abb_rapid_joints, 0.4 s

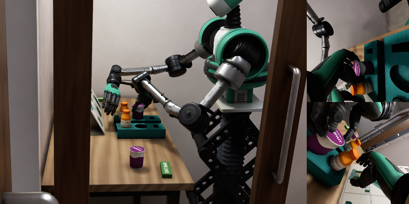R joints 43 36 -45 78 106 -63 -96, 522 -86 75, 26 38 -89, -23 92 33, 58, tips 15 10 124, 21 83 126, 4 83 125, -13 84 122, -27 86 109. L joints 37 17 -52 101 68 -69 -87, 391 -115 93, 40 -37 -84, 67 74 -1, 50, tips 15 -14 124, 21 -78 125, 4 -79 125, -13 -74 121, -28 -75 109. Torso joints 298. Base. Camera 466 1771 699, -7 -95 -29, -100 6 6
T_ROB_R: MoveAbsJ [43.4,36.4,-45.3,78.2,106.2,-63.4,-96.1], vmax, fine, tool0;
T_ROB_R: g_MoveTo 58.1;
T_ROB_R: Set_thumb [15.4,10.1,124.3];
T_ROB_R: Set_index [21.3,83.2,125.6];
T_ROB_R: Set_middle [3.9,83.3,125.2];
T_ROB_R: Set_ring [-12.5,83.9,121.7];
T_ROB_R: Set_little [-27.4,86.3,109.3];
T_ROB_L: MoveAbsJ [37.1,17.1,-52.2,101.4,68.3,-69.2,-87.4], vmax, fine, tool0;
T_ROB_L: g_MoveTo 50.0;
T_ROB_L: Set_thumb [14.9,-13.8,124.4];
T_ROB_L: Set_index [21.2,-78.5,125.2];
T_ROB_L: Set_middle [4.1,-79.0,125.4];
T_ROB_L: Set_ring [-12.7,-74.3,121.4];
T_ROB_L: Set_little [-28.0,-74.7,109.3];
Set_torso [298.5];
Set_base [0.0,0.0,0.0];

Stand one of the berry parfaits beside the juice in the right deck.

T_ROB_R: g_MoveTo 58.6;
T_ROB_R: Set_thumb [15.6,9.8,124.3];
T_ROB_R: Set_ring [-12.5,84.0,121.7];
T_ROB_R: Set_little [-27.4,86.4,109.3];
T_ROB_L: MoveAbsJ [36.2,17.1,-52.8,99.6,68.5,-68.0,-89.8], vmax, fine, tool0;
T_ROB_L: g_MoveTo 35.2;
T_ROB_L: Set_thumb [15.2,-29.9,122.4];
T_ROB_L: Set_index [20.3,-69.3,124.0];
T_ROB_L: Set_middle [4.4,-73.8,124.3];
T_ROB_L: Set_ring [-12.4,-72.4,120.9];
T_ROB_L: Set_little [-28.0,-75.5,109.3];
Set_base [-0.1,0.1,0.0];
